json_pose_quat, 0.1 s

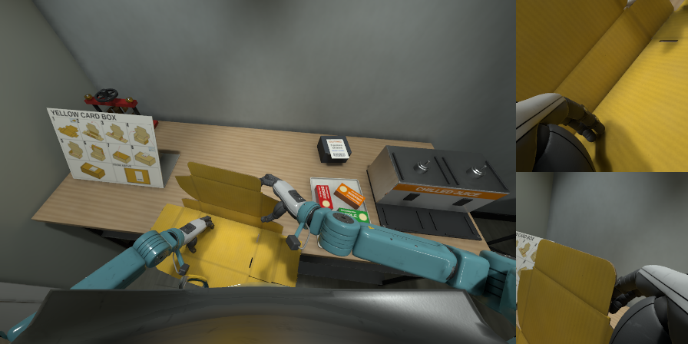R 355 -10 987, 17 63 -76, 92 18 35, 83, tips 15 -3 124, 22 95 125, 4 96 125. L 316 200 777, 1 -1 -100, -87 49 -1, 83, tips 15 2 125, 21 -96 125, 4 -96 125. Base. Head 0 54. Camera 105 0 1479, 58 0 -81, 0 -100 0
{"right": {"position": [0.355, -0.010, 0.987], "rotation": [0.128, -0.553, -0.756, -0.325], "gripper": 0.083, "thumb": [0.015, -0.003, 0.124], "index": [0.022, 0.095, 0.125], "middle": [0.004, 0.096, 0.125]}, "left": {"position": [0.316, 0.200, 0.777], "rotation": [0.001, 0.506, -0.862, 0.007], "gripper": 0.083, "thumb": [0.015, 0.002, 0.125], "index": [0.021, -0.096, 0.125], "middle": [0.004, -0.096, 0.125]}, "base": [0.000, 0.000, 0.000], "head": [0.000, 0.950]}

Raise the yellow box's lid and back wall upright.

{"right": {"position": [0.405, -0.003, 0.986], "rotation": [0.180, -0.636, -0.675, -0.329], "thumb": [0.014, -0.003, 0.124], "index": [0.022, 0.095, 0.126]}, "left": {"position": [0.316, 0.201, 0.776], "rotation": [0.004, 0.508, -0.862, 0.003], "middle": [0.003, -0.097, 0.126]}}
